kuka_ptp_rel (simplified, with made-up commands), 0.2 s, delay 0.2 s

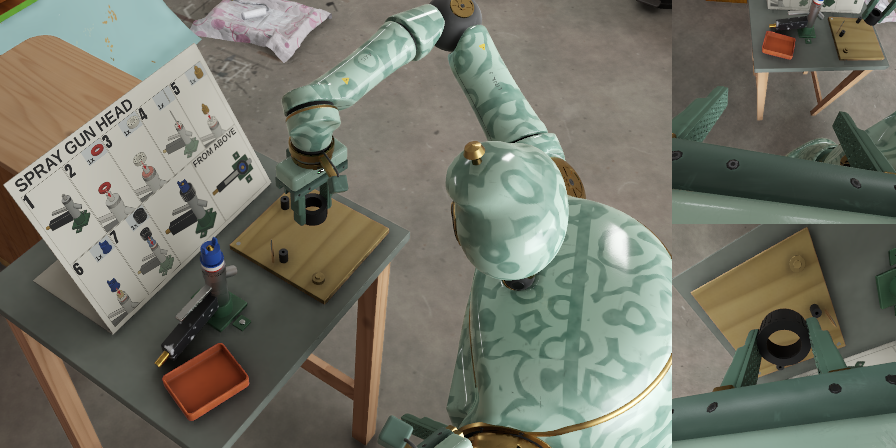R joints 147 47 -117 115 -95 98 -117, 485 -212 132, 0 0 -100, 54 84 0, 46. L joints 78 80 31 142 -88 127 -4, 275 272 317, 61 -45 -65, -60 -80 -1, 110. Torso joints 156. Base. Camera 213 651 1125, 17 -64 -75, -96 -27 1

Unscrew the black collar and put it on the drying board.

R: PTP_REL {A1 -4.56, A2 1.32, A3 -1.45, A4 1.87, A5 -3.93, A6 -3.99, A7 8.27}
R: GRIP(34.5)
L: PTP_REL {A1 0.03, A2 0.05, A3 -0.05, A4 0.01, A5 0.06, A6 -0.08, A7 0.04}
